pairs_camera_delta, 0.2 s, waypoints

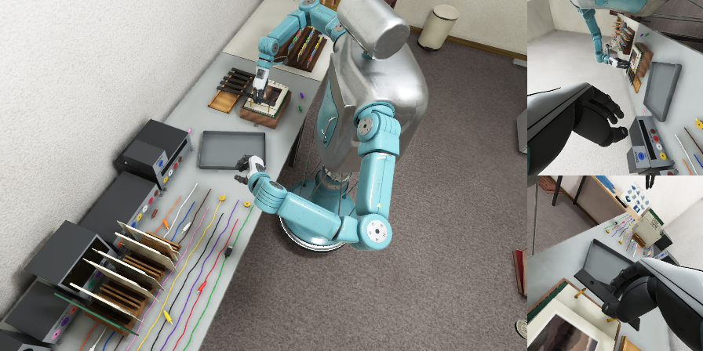R -16 -348 1391, -5 55 83, -39 76 -53, 18, tips 16 31 124, 23 64 126, 6 63 125. L -77 -9 974, -66 13 74, -23 90 -36, 15, tips 15 -32 124, 23 -62 126, 6 -62 126. Base. Camera 1110, 5 -55 -83

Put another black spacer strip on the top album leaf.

R: position x=+2 y=+2 z=+9 rotation rx=-1.1 ry=-0.6 rz=-2.6 grip=-14 thumb thumb_x=+1 thumb_y=+9 thumb_z=-2 index index_x=-1 index_y=-4 index_z=-1 middle middle_x=+0 middle_y=-5 middle_z=-1 | L: position x=+0 y=+0 z=+1 thumb thumb_x=+0 thumb_y=+0 thumb_z=+0 index index_x=+1 index_y=+0 index_z=+0 middle middle_x=+0 middle_y=+0 middle_z=+0 | base forward=+0 left=+0 turn_left=+0.0
